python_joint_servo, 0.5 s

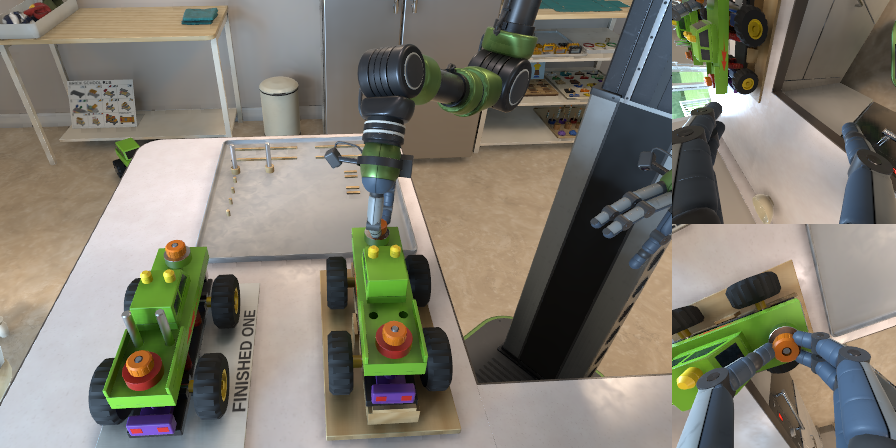R joints -6 7 108 19 -82 150, 535 -140 1084, -4 -3 -100, -78 -62 4, 18, tips 0 -17 143, 12 18 146, -12 18 146. L joints -21 -40 145 0 -100 1, 298 141 1100, 65 -24 -72, -68 25 -69, 126, tips 0 75 145, 12 -74 147, -12 -74 147. Torso joints 831. Base. Camera 965 287 1567, -49 -61 -63, -78 63 0
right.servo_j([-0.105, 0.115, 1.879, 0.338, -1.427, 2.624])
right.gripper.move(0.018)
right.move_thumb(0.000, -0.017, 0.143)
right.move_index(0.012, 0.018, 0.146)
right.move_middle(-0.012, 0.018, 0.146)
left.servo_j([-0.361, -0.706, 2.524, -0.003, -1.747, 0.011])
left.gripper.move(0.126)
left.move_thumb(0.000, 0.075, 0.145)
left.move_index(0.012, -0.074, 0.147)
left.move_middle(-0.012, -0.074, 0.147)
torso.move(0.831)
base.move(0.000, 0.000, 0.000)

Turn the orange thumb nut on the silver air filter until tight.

right.servo_j([-0.148, 0.097, 1.903, 0.135, -1.351, 2.929])
right.gripper.move(0.026)
right.move_thumb(0.000, -0.020, 0.144)
right.move_index(0.012, 0.022, 0.146)
right.move_middle(-0.012, 0.023, 0.146)
left.servo_j([-0.359, -0.704, 2.522, -0.002, -1.748, 0.009])
